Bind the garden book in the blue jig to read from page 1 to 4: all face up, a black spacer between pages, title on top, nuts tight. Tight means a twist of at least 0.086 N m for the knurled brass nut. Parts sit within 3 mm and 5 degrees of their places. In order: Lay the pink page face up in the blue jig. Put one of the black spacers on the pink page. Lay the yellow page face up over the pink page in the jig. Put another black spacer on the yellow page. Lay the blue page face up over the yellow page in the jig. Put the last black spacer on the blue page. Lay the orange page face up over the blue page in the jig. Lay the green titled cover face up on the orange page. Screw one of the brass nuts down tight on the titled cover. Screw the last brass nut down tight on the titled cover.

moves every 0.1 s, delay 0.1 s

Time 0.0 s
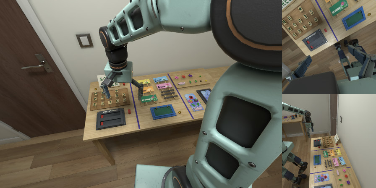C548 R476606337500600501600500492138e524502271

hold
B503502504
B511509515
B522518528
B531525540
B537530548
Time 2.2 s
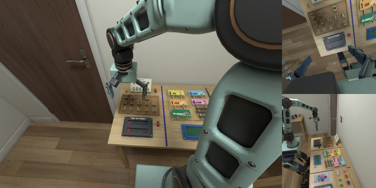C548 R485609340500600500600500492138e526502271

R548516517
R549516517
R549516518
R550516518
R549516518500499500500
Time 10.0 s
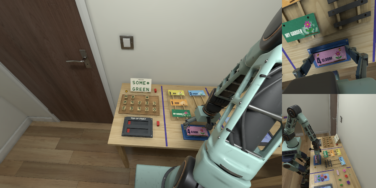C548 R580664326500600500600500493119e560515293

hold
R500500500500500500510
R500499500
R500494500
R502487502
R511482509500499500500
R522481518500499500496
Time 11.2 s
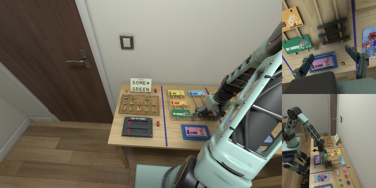C548 R600657343500600500600500497122e568520296

R514506512
R505504505
hold
hold
R500500500
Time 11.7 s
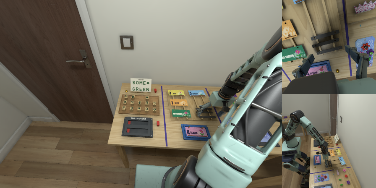C548 R604658346500600500600500498122e571523298

R500501500
R500503500
R500505500
R501508500
R501510500
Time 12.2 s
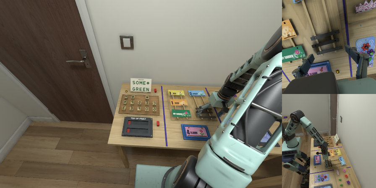C548 R604661346500600500600500498122e571524299

R500509499
R500507500
hold
R500501500
R500500500500500500482
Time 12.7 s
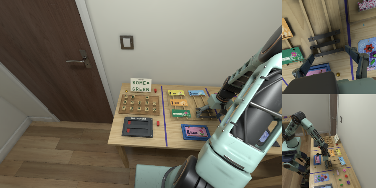C548 R604664346500600500600500498122e572526300

hold
R500500500
hold
hold
hold
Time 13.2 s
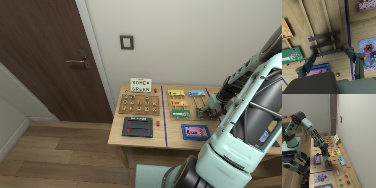C548 R604664346500600500600500498109e573526300

R500498500
R500492500
R498486498
R487483490
R474483481500501500500
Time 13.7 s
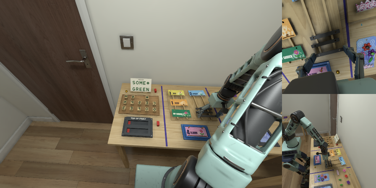C548 R602659344500600500600500498109e569522297

R464489473500502500500
R460497469499502500500
R463501471499502500500
R470502476
R480506485499501501500
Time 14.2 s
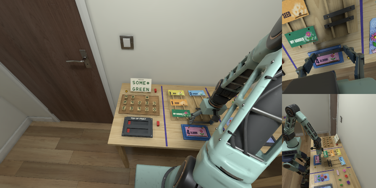C548 R582657329501600501600499494109e558512289

R489508492
R495506497
hold
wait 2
R500501500
R499502499
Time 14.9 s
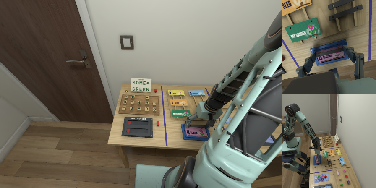C548 R580659328500600500600500494109e558513290

R499503499
R500504499
R500505500
R500504500
R500504500
